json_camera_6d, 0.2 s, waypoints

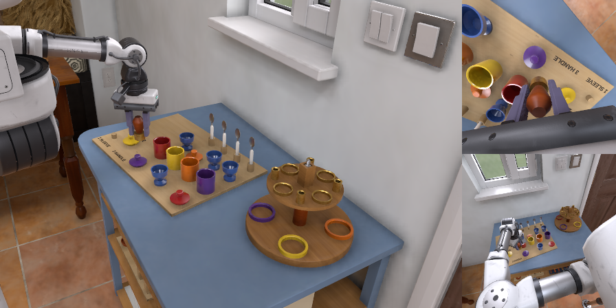R -258 -65 1157, -3 86 52, -100 -7 6, 31. Base. Camera 644, 3 -86 -51
{"arm": {"position": [-0.258, -0.065, 1.157], "rotation": [-0.088, 0.512, -0.855, -0.996, -0.071, 0.060], "gripper": 0.031}, "base": [0.000, 0.000, 0.000]}

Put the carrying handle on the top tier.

{"arm": {"position": [-0.174, -0.071, 1.087], "rotation": [0.056, 0.517, -0.854, -0.998, 0.001, -0.065], "gripper": 0.022}, "base": [0.000, 0.000, 0.000]}
